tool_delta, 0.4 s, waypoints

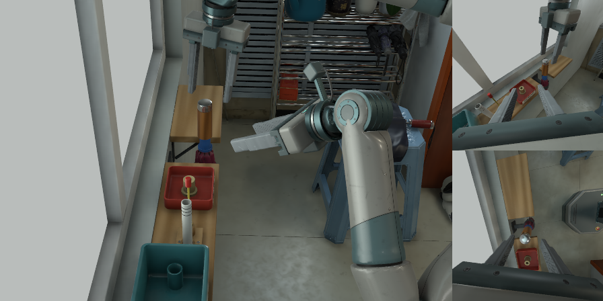R -24 671 1084, -10 99 -4, 95 8 -31, 70. L 55 644 879, -64 57 52, 64 0 77, 56. Camera 831, 1 61 79, 100 -2 0

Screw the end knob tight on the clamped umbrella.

R514521489519485467500 L500500500500500500500
